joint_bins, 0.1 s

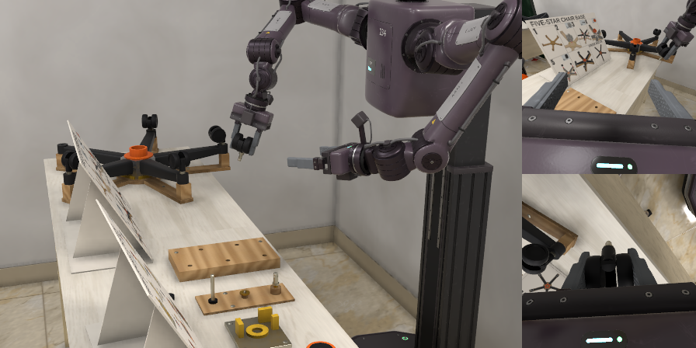R joints 109 62 -126 124 -62 -18 89, 435 -254 164, 29 -3 -96, -82 51 -26, 50. L joints 6 110 -68 130 42 31 -115, 379 243 279, 61 -78 -14, -79 -61 -2, 110. Torso joints 748. Base. Camera 806 1708 735, -20 -93 -31, -98 21 0

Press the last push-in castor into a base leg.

128 128 128 128 128 128 128 87 128 128 128 128 128 128 128 255 128 126 106 134
